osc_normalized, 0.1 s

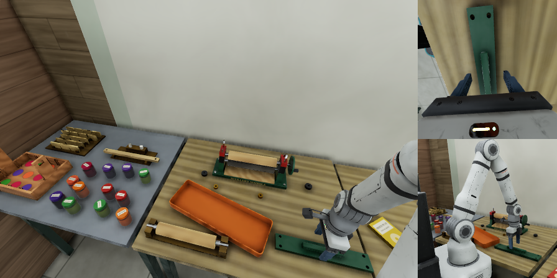R 409 -28 55, -1 0 -100, 98 22 -1, 73. Camera 0 187 728, 70 34 -63, 44 -90 0

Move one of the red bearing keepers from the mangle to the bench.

[0.053, 0.108, 0.067, 0.000, 0.000, 0.000, -0.32]
